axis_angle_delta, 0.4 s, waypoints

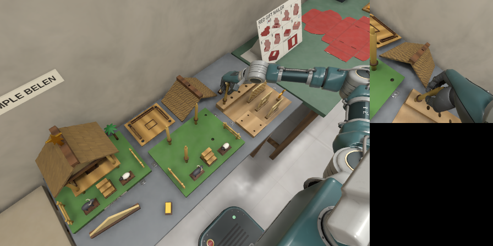R 560 -365 130, 0 0 -100, 100 -1 0, 5, tips 15 36 124, 24 56 125, 6 56 125, -10 41 58, -21 39 53. Base. Camera 213 198 897, 39 -33 -86, -67 -74 -2

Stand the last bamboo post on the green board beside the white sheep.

position: 0.0 0.0 1.4; gripper: 0.0; thumb: 0.1 1.0 -0.3; index: -0.1 -0.6 -0.2; middle: 0.0 -0.5 -0.2; ring: 0.0 0.0 0.0; little: 0.1 -0.1 0.1
base: 0.0 0.0 0.0
